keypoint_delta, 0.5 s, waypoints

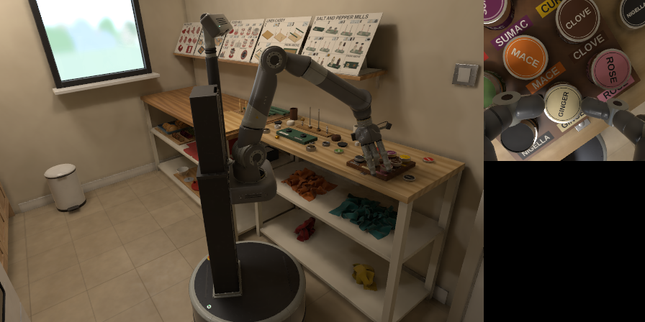R 527 631 1261, 26 96 -8, -8 -6 -100, 38, tips 0 -33 156, 30 102 173, 0 28 160, -30 102 173. Base. Camera 675, -3 42 91, 100 8 0

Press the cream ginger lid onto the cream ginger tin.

R500500500499501504498500495t500497502i500499501m500501502r500498501 B500500500
